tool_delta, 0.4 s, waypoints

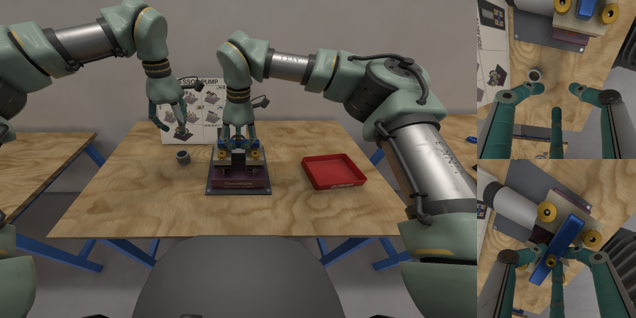R 0 331 395, 0 100 0, 1 0 -100, 23, tips 0 -25 146, 14 10 144, -14 10 144. L -192 283 422, 1 100 0, 66 0 -75, 45, tips 0 31 147, 27 -15 146, -27 -15 146. Base. Head 0 45. Camera 525, 0 71 70, 100 0 0

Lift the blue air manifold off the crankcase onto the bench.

R499548463500500500485t500512495i500491498m500491498 L529520509500500500501t500499499i500500500m500500500 B500500500 E501499
